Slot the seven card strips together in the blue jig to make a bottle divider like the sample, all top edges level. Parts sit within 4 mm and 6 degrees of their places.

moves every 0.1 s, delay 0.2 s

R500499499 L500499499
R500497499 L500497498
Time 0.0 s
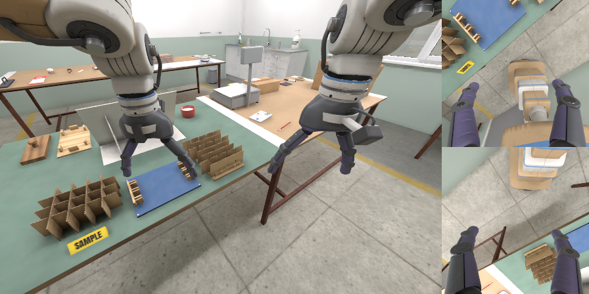C537 R539562311500600500400500503126t500426646i500574647e575488266 L460569317500600500600500497126t500575646i500426647e419493278 E501536

R500492498e501499506 L500493498e501496502
R499486498e502495510 L500486498e501490503
R500481499e502490510 L500480499e501484503
R500476499e499486508 L499475499e502481501
R500471498e497483506 L499471499e504478499
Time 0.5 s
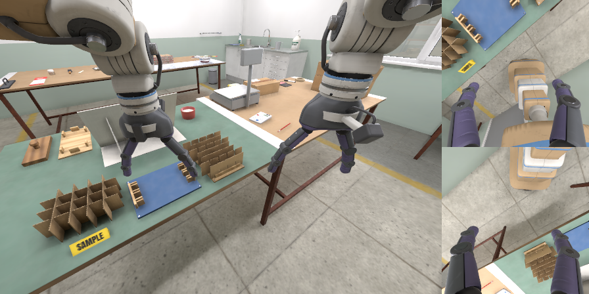C537 R539562311500600500400500503126t500426646i500574647e576490268 L460569317500600500600500497126t500575646i500426647e419494278 E501536

R499474498e497483505 L500474498e503480500
R499476498e497482504 L500476498e503480501
R500477499e497481502 L500478499e502481501
R500477499e497480501 L500477499e502481501
R500479499e498480501 L500478499e502481502
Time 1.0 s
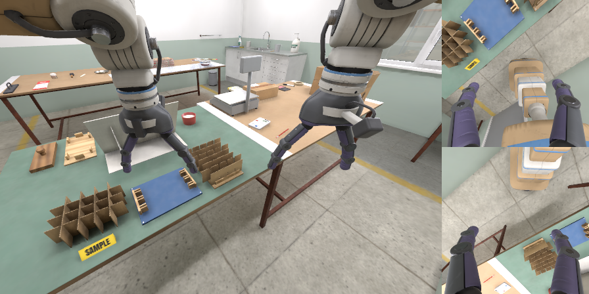C537 R539560312500600500400500503126t500426646i500574647e576493272 L460567318500600500600500497126t500575646i500426647e419494279 E501536

R500479498e498480501 L500479498e501481502
R500479498e498480501 L499479498e501481502
R500477499e497479501 L499477499e502480501
R499478499e498480501 L500478499e502481502
R499478499e498479501 L500478499e502481502
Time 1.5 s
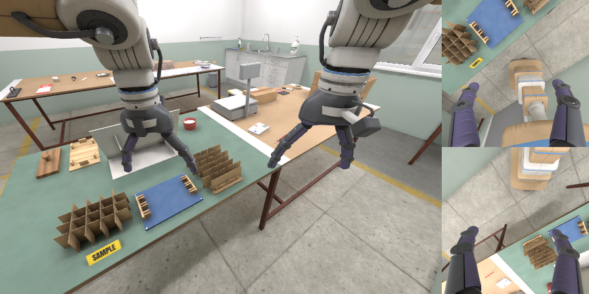C537 R539560313500600500400500503126t500426646i500574647e575492272 L460568319500600500600500497126t500575646i500426647e420494280 E501536

R500478498e498479501 L500478498e501481502
R500477498e498480501 L500477498e501481502
R500479498e499481502 L500479498e501482503
R500484499e501482504 L499484499e500484505
R500489499e501488503 L499490499e500490505
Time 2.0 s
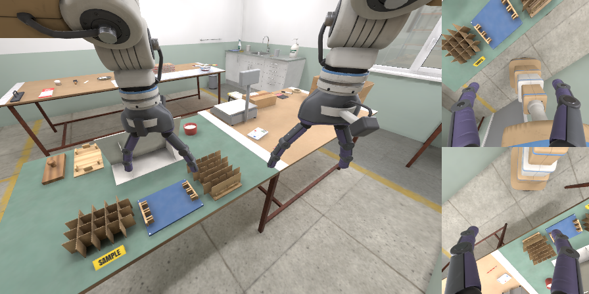C537 R539561313500600500400500503126t500426646i500574647e575493272 L460568319500600500600500497126t500575646i500426647e420496281 E501536

Le501498504
hold
L500498498
hold
hold
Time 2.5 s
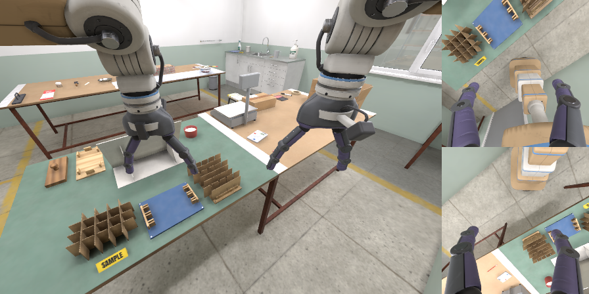C537 R539562314500600500400500503126t500426646i500574647e576493273 L460570320500600500600500497126t500575646i500426647e419497283 E501536

R505505498500496500500t500508500i500492500e505500499 L490501498e493498498
R512512498500491500500t500512500i500488500e512500497 L477504499e483496495
R519519497500486500500t500511500i500489500e518501495 L464506499e474495491
R523523496500483500500t500508499i500490499e521504496 L457508499e469499491
R525525496500481500500t500506500i500489500 L454509499e468503493
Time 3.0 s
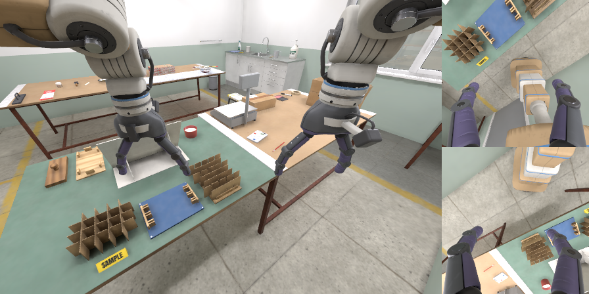C537 R541565313500600500400500497116t500433647i500566647e578493272 L456571320500600500600500497126t500575646i500426647e415496281 E501536

R526526497501480500500t500505500i500489500 L456509499
R527527497501480500500t500506500i500488500 L466507499
R527526497500481500500t500507500i500489500 L478504499
R528526497500481500500t500508500i500489500 L489501499
R528527497500481500500t500508500i500488500 L497499498
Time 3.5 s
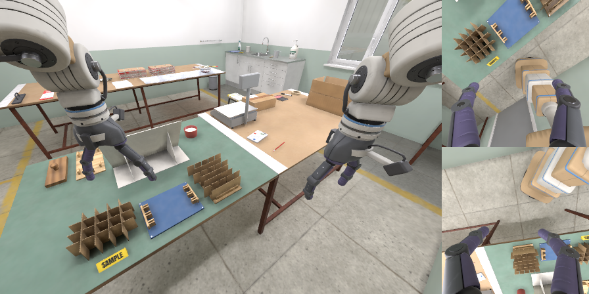C537 R556580312500600500408500460084t500446646i500547647e591497271 L433576320500600500600500497126t500575646i500426647e399497277 E501536

R527527496500481500500t500508500i500488500
R526526496501481500500t500508500i500488500e521521502
R526525497501481500500t500508500i500488500e522524502
R526526497500481499500t500511500i500487500e519522501
R527526497500481499500t500512500i500487500e517521500
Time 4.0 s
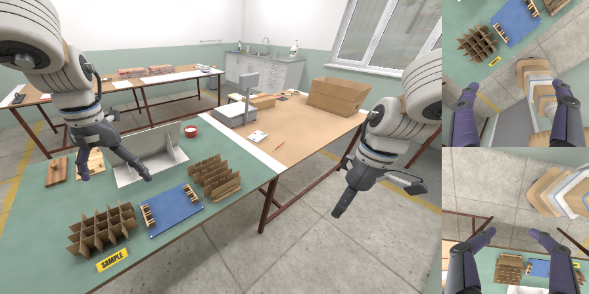C537 R569594311500600500426500433057t500458646i500531647e603506271 L432576320500600500600500497126t500575646i500426647e397497277 E501536

R526526497501480500500t500512500i500489500e519524499
R526527497501480500500t500512500i500494500e519525498
R527527497501480499500t500513500i500496500e516523497
R526526497501481499500t500504500i500497499e514525497
R525525496500481500500t500508497i500486494e514523495
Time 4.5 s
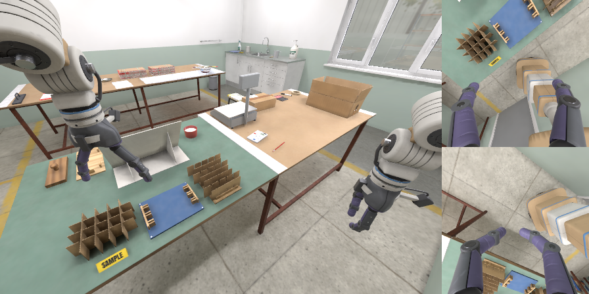C537 R584611310499600500457500410020t500478646i500514647e613518270 L432576320500600500600500497126t500575646i500426647e397497277 E501536

R525526496500481500500t500505500i500500499e513524495
R523523497501483499500t500508498i500492497e509519496
R518518498501486499500t500513494i500484492e507516497
R512511498501490500500t500499501i500505502e504511498
R505504499501495500500i500510504e502505499
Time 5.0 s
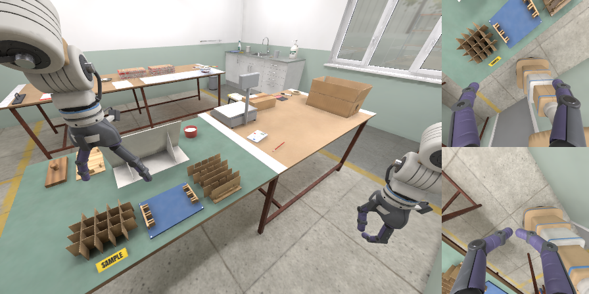C537 R597624308500600500489500401000t500489644i500505644e620530266 L431576320500600500600500497126t500575646i500426647e397497277 E501536

R501501499e500503501
R499498499
hold
hold
hold
R498498498
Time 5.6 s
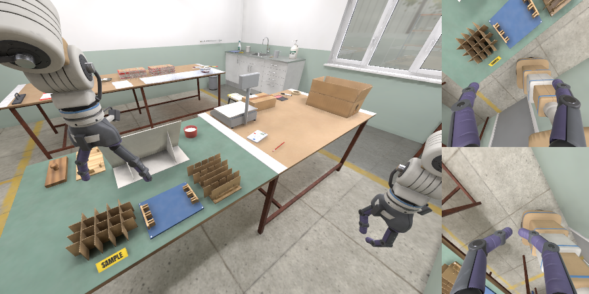C537 R600627308500600500495500400009t500487646i500513647e622533265 L432576320500600500600500497126t500575646i500426647e397497277 E501536

R498497498 L498498497
R498497498
hold
R499498499
hold
B501500501
B504500507
